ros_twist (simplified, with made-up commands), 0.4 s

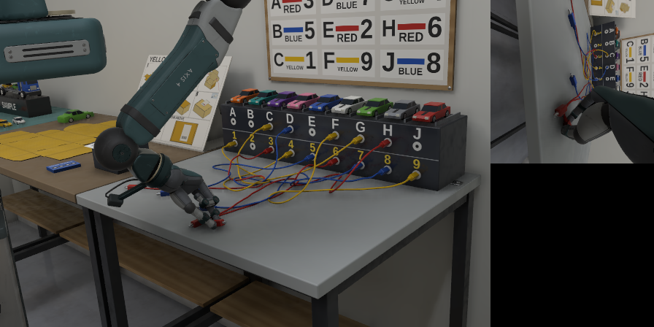R 317 -10 14, 42 -47 -78, 75 66 0, 1, tips 15 36 124, 16 59 126, 7 45 64. Base. Camera -28 -909 407, 41 87 -28, 89 -44 -7

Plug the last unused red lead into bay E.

twist: {linear: {x: 0.001, y: 0.002, z: 0.035}, angular: {x: 0.00, y: 0.00, z: 0.00}}
gripper: {position: 0.000}
thumb: {thumb_x: 0.001, thumb_y: 0.009, thumb_z: -0.003}
index: {index_x: 0.001, index_y: -0.006, index_z: -0.003}
middle: {middle_x: 0.000, middle_y: 0.000, middle_z: 0.000}
cmd_vel: {linear: {x: 0.000, y: 0.000}, angular: {z: 0.000}}
